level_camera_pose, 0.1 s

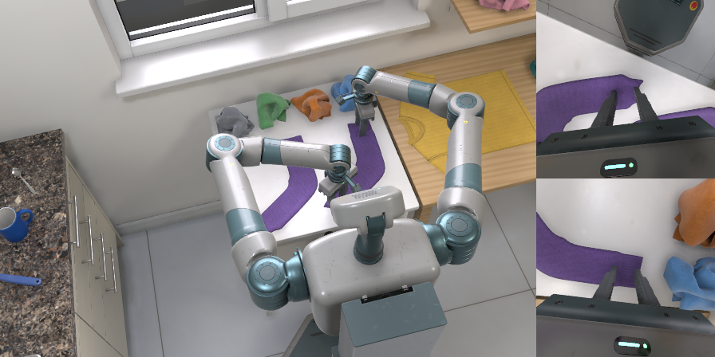R 189 1742 1265, 0 100 0, -19 0 98, 40. L 88 1742 971, 0 100 1, -72 0 -69, 39. Base. Camera 2536, -7 85 52, 100 8 0
R547935566500600500481500598040 L522936493500600501428500431039 B500500500

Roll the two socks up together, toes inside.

R547937566500600500481500598038 L522937493500600500428500431038
